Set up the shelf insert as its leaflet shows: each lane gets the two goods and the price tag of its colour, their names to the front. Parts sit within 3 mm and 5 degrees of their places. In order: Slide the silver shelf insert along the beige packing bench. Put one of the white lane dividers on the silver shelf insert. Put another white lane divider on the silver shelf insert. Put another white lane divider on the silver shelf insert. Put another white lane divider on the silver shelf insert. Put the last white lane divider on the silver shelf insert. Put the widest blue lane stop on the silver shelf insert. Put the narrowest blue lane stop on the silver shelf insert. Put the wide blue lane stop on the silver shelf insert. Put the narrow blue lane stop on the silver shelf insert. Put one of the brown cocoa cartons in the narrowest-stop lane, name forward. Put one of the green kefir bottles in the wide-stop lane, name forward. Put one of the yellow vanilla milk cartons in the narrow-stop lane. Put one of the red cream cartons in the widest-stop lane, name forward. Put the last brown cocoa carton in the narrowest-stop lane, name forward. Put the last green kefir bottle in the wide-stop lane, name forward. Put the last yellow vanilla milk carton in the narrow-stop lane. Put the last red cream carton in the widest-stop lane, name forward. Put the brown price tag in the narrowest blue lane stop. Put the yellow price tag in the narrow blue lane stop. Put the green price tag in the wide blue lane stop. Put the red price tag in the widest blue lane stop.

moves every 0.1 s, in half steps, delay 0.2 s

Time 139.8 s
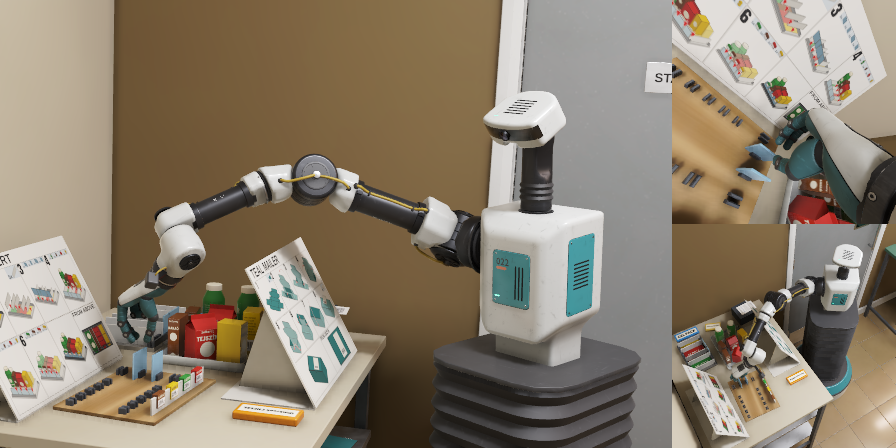C508 R407630707506598520404500528015t515532624i523562625m506562625r490540566l479539559e492547725

R503516501
R501536502
R501540502
R503528501
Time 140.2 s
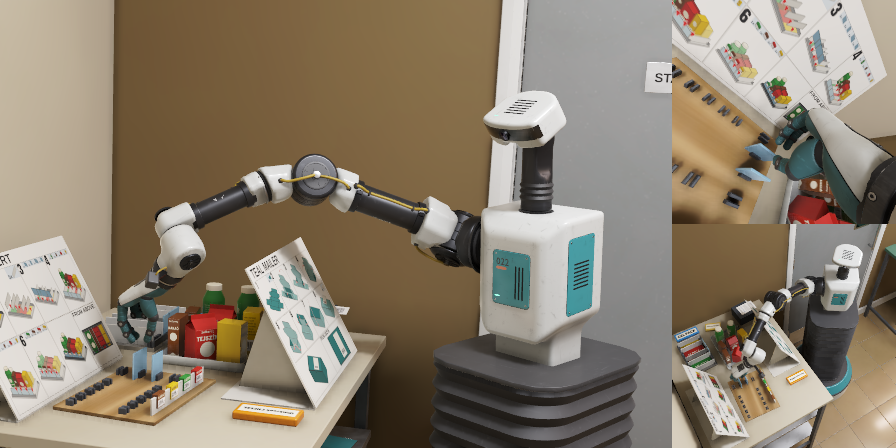C508 R407633708506598520404500528015t515532624i523562625m506562625r490540566l479539559e491550725

R504514500
hold
hold
hold
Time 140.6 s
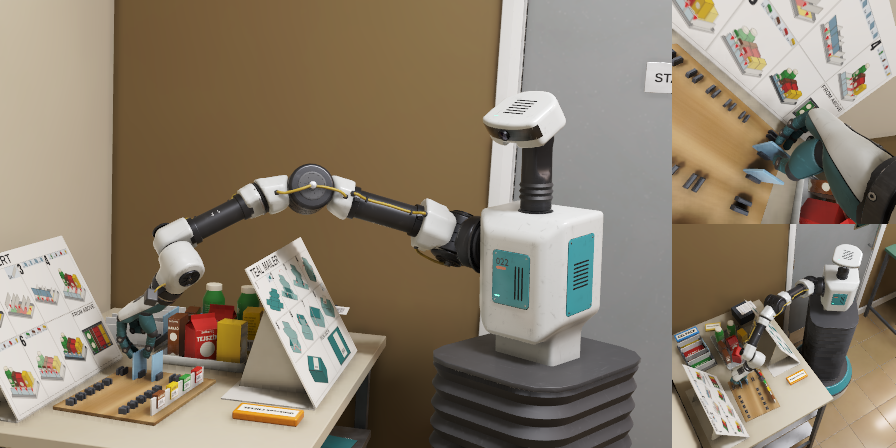C508 R407639708506598520404500528015t515532624i523562625m506562625r490540566l479539559e491552724

Rt500504500i500496500m501496500
hold
Rt500504500i500496500m500496500
Rt500504500i500496500m500495500
Rt500504500i500496500
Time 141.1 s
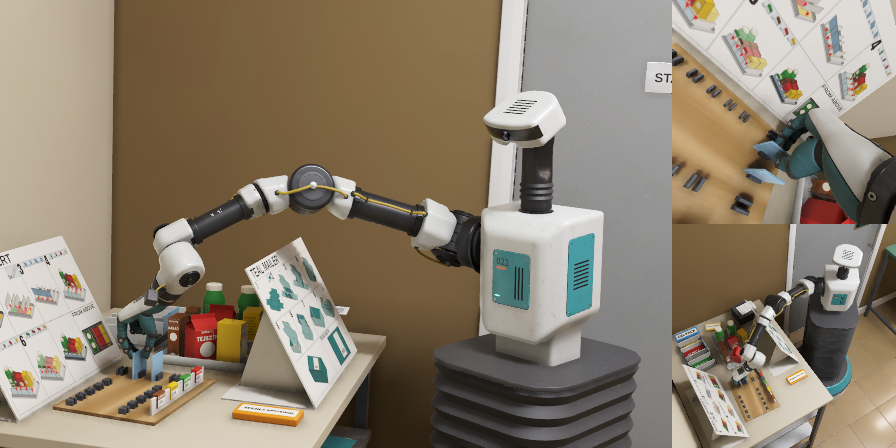C508 R407639708506598520404500528009t515534624i523559625m507559625r490540566l479539559e491552724

Rt500504500i500496500m500495500
Rt500499500i500495500m500495500
Rt500504498i500498499m500498499
Rt501513495i499496498m499496497r500501498l500501498
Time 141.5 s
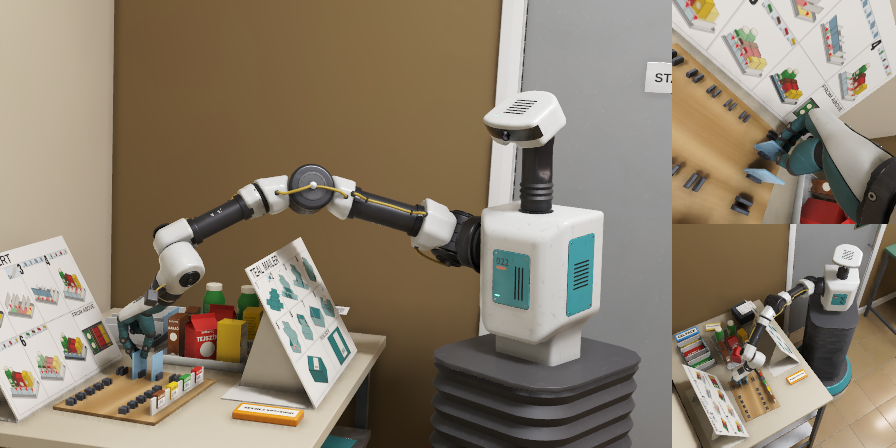C508 R407639708506598520404500528002t515538625i524555625m507554625r490540566l479539559e491552724

Rt502522491i498494496m499494495r500500497l501500497
Rt503521491i498492496m499492495l501500497
Rt502519492m499491495r500500497l501500497
Rt502518493r500500497
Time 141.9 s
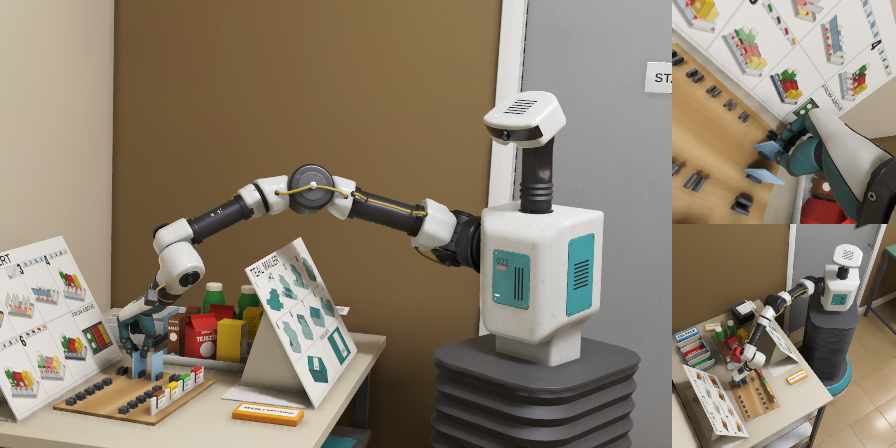C508 R407639708506598520404500528000t515539623i524554625m506553625r490541564l479539557e491552724

Rr500500497l500500498
Rr500500497l500500498
R503482501
R504460502r499501497l500501498
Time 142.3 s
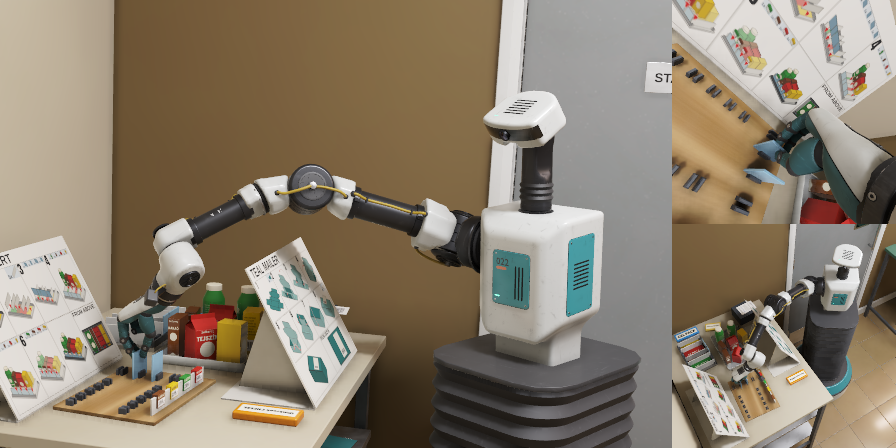C508 R407639708506598520404500528000t515540623i524554625m506554625r491540560l479539554e491552724

R503446524499498503500
R502448558498494504500
R498458589499492503500
R496468605502494503500i498491497r500502499l500501499
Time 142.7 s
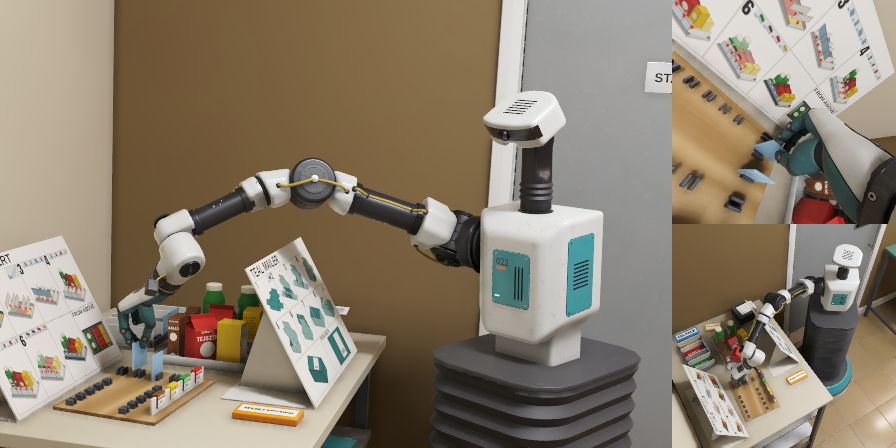C508 R406633709505598520404499528000t515540623i524554625m506554625r490541557l479540552e492548727

R497474606505496504500
R498478605506496501500
R498478605507496500500
R500482607508496502500
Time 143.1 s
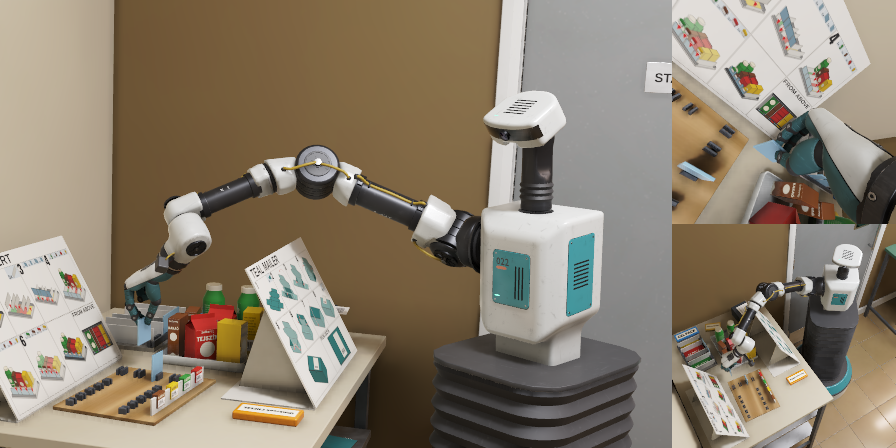C508 R405626730502598520403497523000t515540623i524554625m506554625r490542556l478541551e494545745

R504486602512496500500
R505490597515496498500
R505496582518496498500
R506504565519496497500
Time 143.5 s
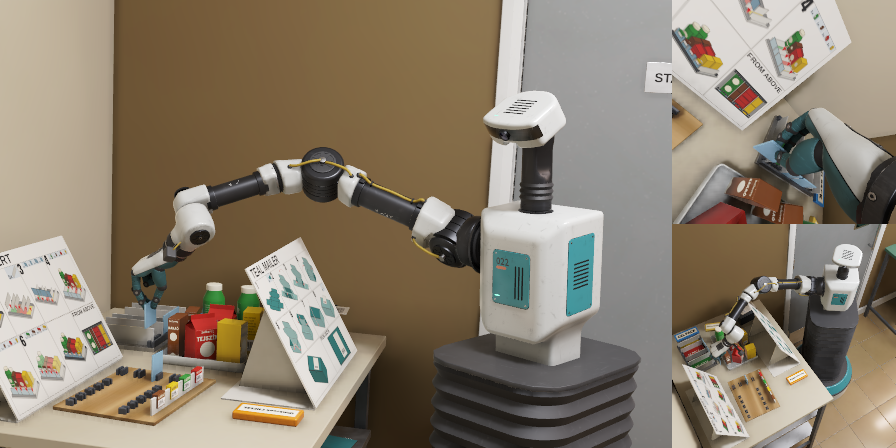C508 R403623753501597526402495520000t515540623i524554625m506554625r490543556l478541551e498548761

R507506541515498498500i497490496l500501500
R506502517509498499500
R505498504
hold
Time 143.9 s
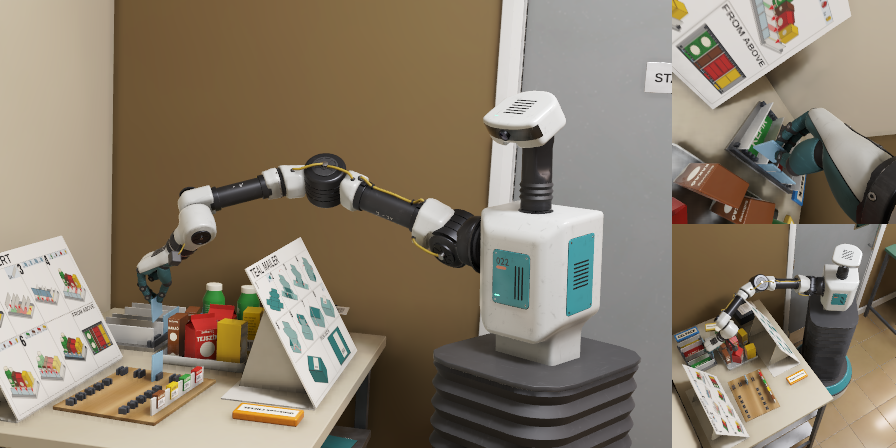C508 R404624767502593537402495517000t515540623i523554625m506553625r490543556l478541551e499551767

hold
R506502501497498499500
R506510501494496499500
R506512501494496499500
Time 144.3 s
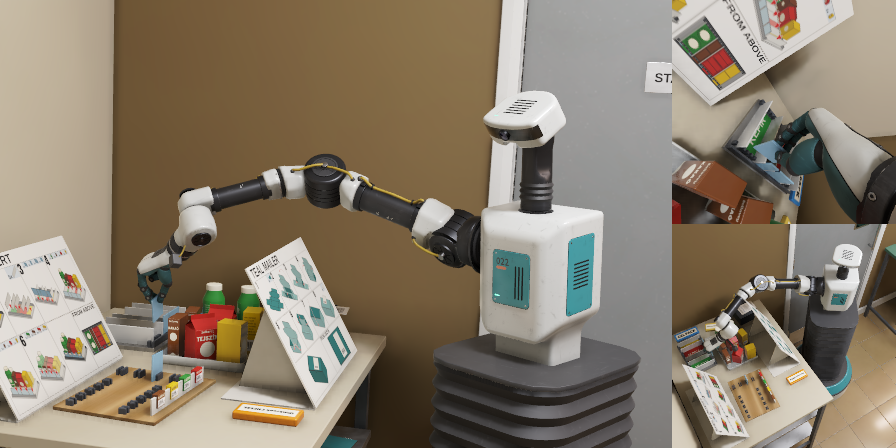C508 R403624768501592539401495516000t515540623i523554625m506553625r490543556l478542551e499552767

R504510500
R505510497
R504510495
R505508497498500501500
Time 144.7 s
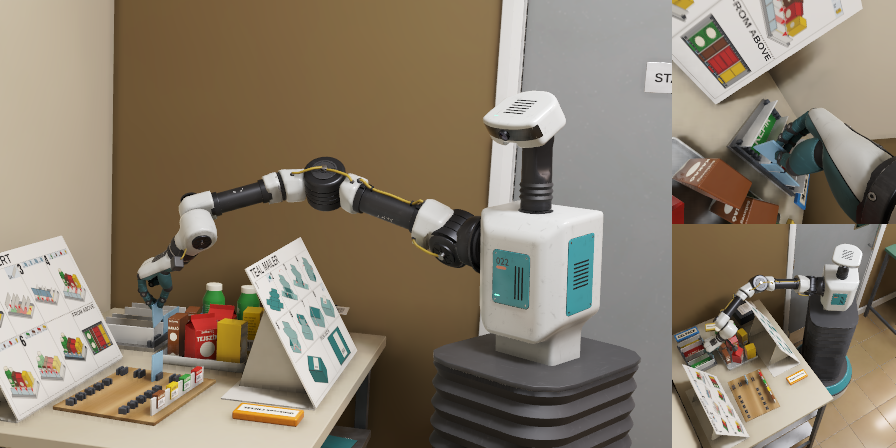C508 R404628768502593536401496514000t515540623i523554625m506553625r490543556l478542551e499553768

R506504501496500500500
R507502503494500502500
R507502503494500502500
R506506506489500502500
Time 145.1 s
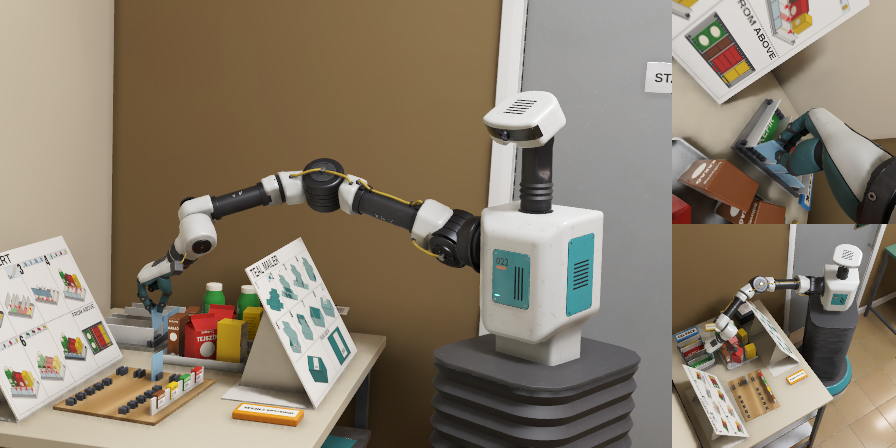C508 R403630768501594534401496514000t515540623i523554625m506553625r490543556l478542551e499554768

R506508510483500504500
R509508513480500506500
R509508513482500505500
R507504507489500502500
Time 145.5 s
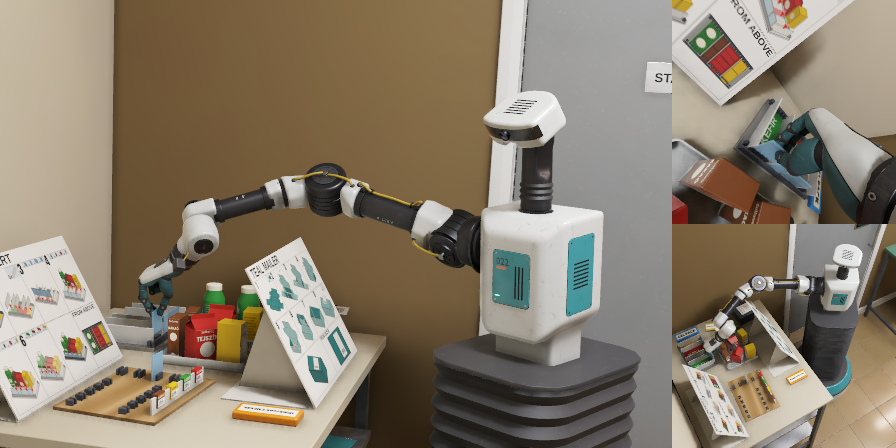C508 R404632769500597525401496514000t515540623i523554625m506553625r490543556l478542551e500557772

hold
hold
hold
Rt501517493i499490495m500491496
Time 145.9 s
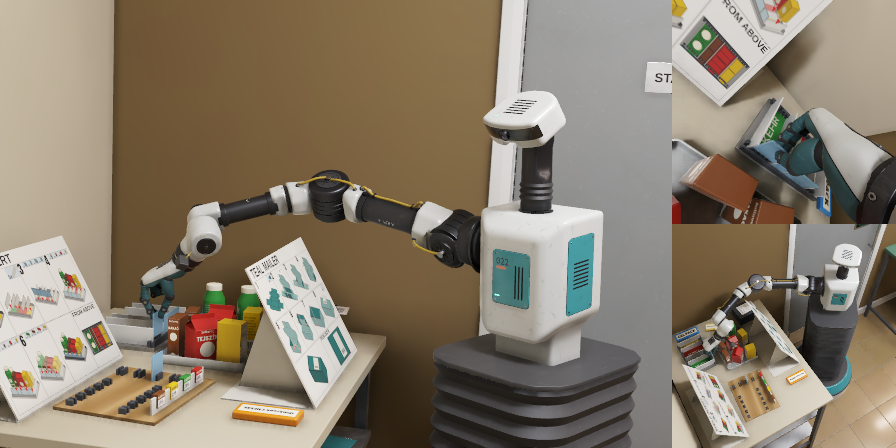C508 R404634770498598519401496514000t515540623i523554625m506553625r490543556l478542551e502561777

hold
R507496500
hold
hold
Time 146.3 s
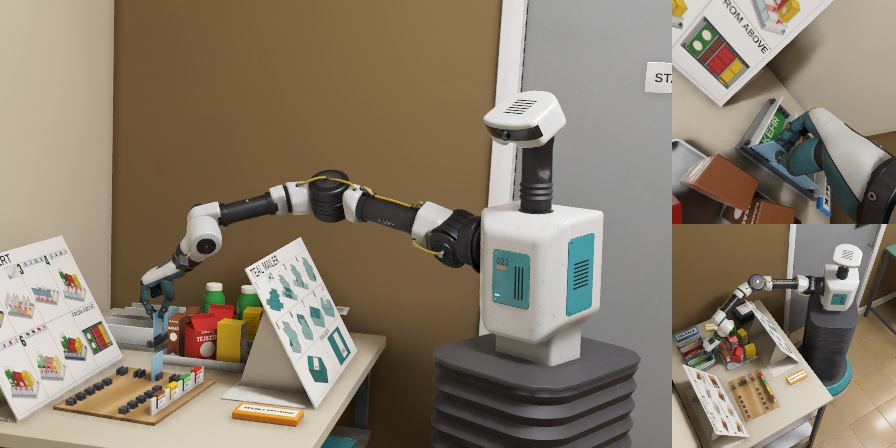C508 R404634770498598519401496515000t515540623i524553624m507554625r490543556l478542551e502561777

hold
R507496500501502502500
R507496500501506502500
R506496498501506502500
R504498500504506502500
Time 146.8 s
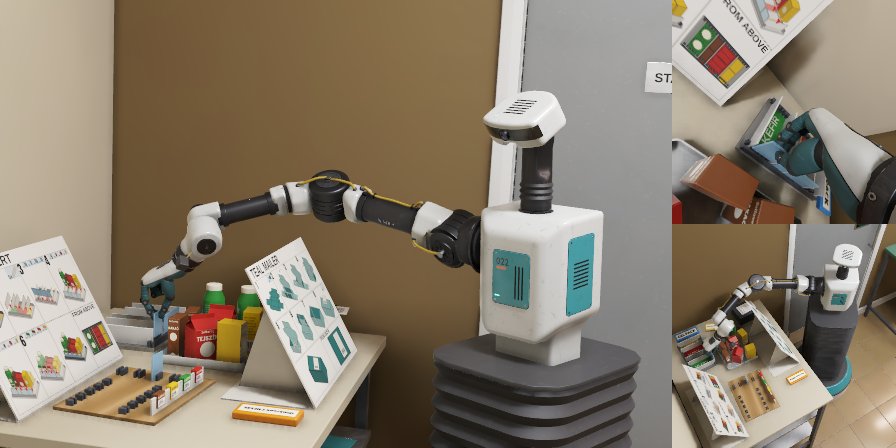C508 R404634770498598519401495515000t515540623i524553624m507554625r490543556l478542551e502561777

R506506498
R506512498
R506516501
R506516501
